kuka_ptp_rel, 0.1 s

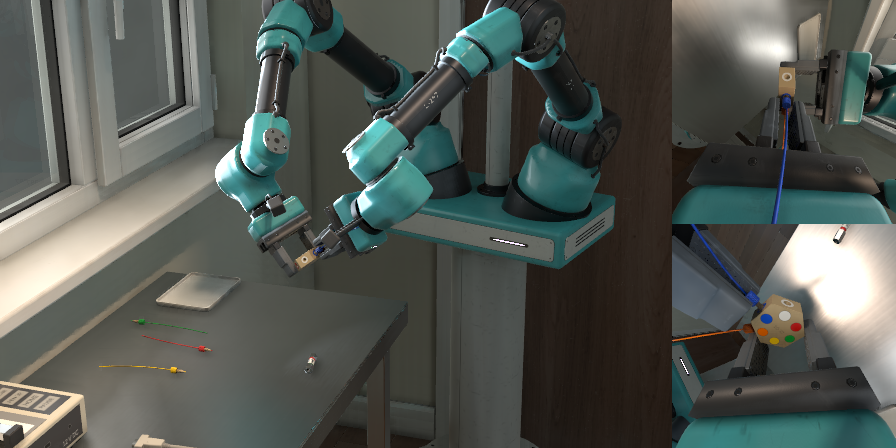R joints -13 53 81 27 47 -66, 686 -8 897, -2 64 -77, 86 -38 -33, 45. L joints -8 49 81 39 51 155, 684 45 934, 1 -76 -65, -13 -64 76, 15. Camera 2128 1088 1611, -77 -55 -34, -57 82 -2

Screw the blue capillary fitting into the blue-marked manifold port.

R: GRIP(34.6)
L: PTP_REL {A1 -0.07, A2 0.07, A3 -0.28, A4 -0.07, A5 0.50, A6 2.81}
L: GRIP(0.1)
